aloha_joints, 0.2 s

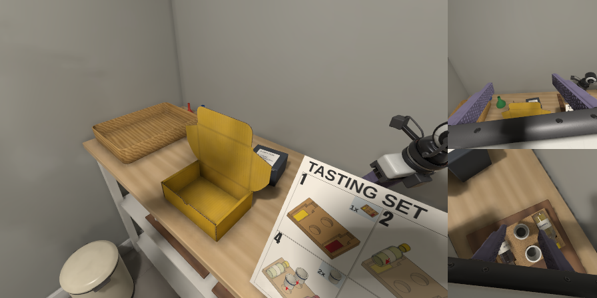R joints 107 64 -115 90 -88 56 14, 580 -384 84, 40 10 -91, 21 -98 -2, 69. L joints 99 37 -22 109 -102 96 32, 453 138 592, 77 -57 -27, -59 -81 3, 128. Torso joints 392. Base. Camera 159 1 500, 83 1 -56, 1 -100 0
[1.734, 0.637, -0.379, 1.907, -1.788, 1.681, 0.560, 1.00, 1.860, 1.116, -2.014, 1.575, -1.532, 0.972, 0.249, 0.54, 0.392, 0.000, 0.000, 0.000]

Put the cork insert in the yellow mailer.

[1.733, 0.637, -0.380, 1.906, -1.789, 1.681, 0.559, 1.00, 1.913, 1.059, -1.998, 1.521, -1.479, 1.145, 0.453, 0.85, 0.392, 0.000, 0.000, 0.000]
